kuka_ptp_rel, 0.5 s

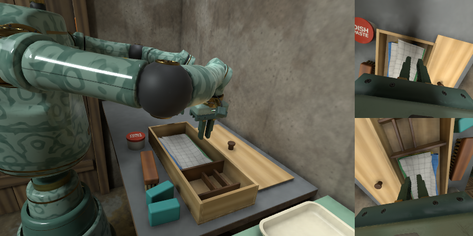R joints 91 39 -89 90 120 -97 -15, 525 -186 949, -2 13 -99, -100 -8 1, 16. L joints 89 9 -87 77 120 -120 24, 510 31 951, 0 13 -99, 100 10 1, 16. Torso joints 327. Base. Camera 242 -729 1263, 30 87 -39, 95 -31 3

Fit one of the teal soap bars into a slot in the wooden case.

R: PTP_REL {A1 0.84, A2 4.09, A3 -1.52, A4 5.60, A5 -0.89, A6 0.81, A7 8.25}
R: GRIP(43.5)
L: PTP_REL {A1 0.34, A2 5.30, A3 -0.23, A4 7.04, A5 0.79, A6 0.30, A7 1.61}
